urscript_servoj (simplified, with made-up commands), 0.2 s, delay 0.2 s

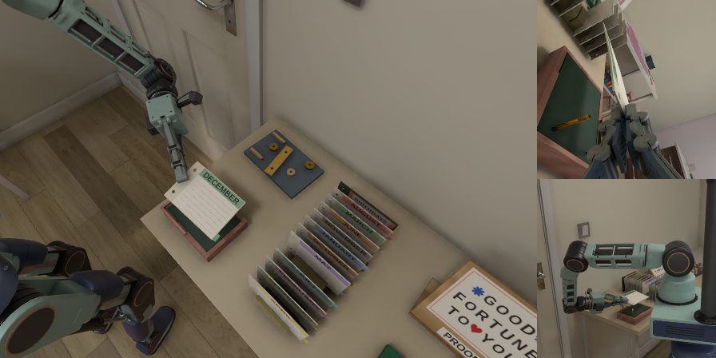R joints -8 85 -30 80 -24 80 -115, 320 -289 113, -77 -62 -16, -22 2 98, 2. Torso joints 423. Base. Camera 56 -579 676, 49 17 -86, 35 -94 2
servoj([-0.1466, 1.4798, -0.5239, 1.3955, -0.4140, 1.4022, -2.0158])
rq_move(252)
set_torso([0.423])
set_base([0.000, 0.000, 0.0000])

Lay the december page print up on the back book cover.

servoj([-0.0781, 1.5842, -0.4619, 1.2306, -0.4257, 1.5518, -2.1761])
rq_move(255)
